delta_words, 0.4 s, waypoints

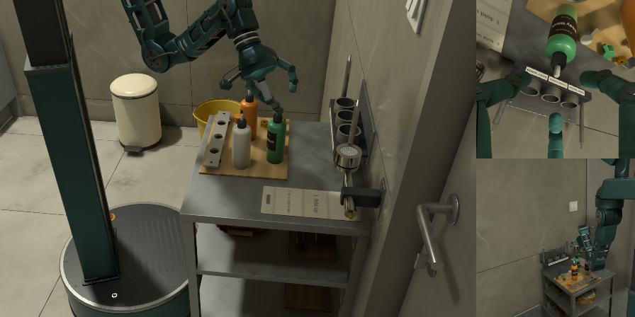R 104 577 1015, 49 87 9, 5 -13 99, 65, tips 0 -41 153, 35 20 152, -35 20 152. Base. Camera 773, 1 60 80, 100 -1 0

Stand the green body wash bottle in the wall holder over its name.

R down 19 near 1 tipaway 0 open 1t500500500i500500500m500500500 B500500499
